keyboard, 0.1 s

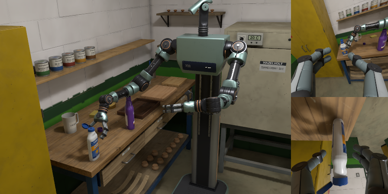R -335 809 1520, -24 74 -63, 93 0 -36, 68, tips 0 -43 145, 12 42 147, -12 42 147. L 90 566 1328, -93 18 31, 35 31 88, 42, tips 0 30 146, 12 -29 147, -12 -29 147. Camera 947, -1 35 94, 100 4 0

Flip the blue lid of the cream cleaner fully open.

R> d5 r15 w12 i3 l1 L> x1
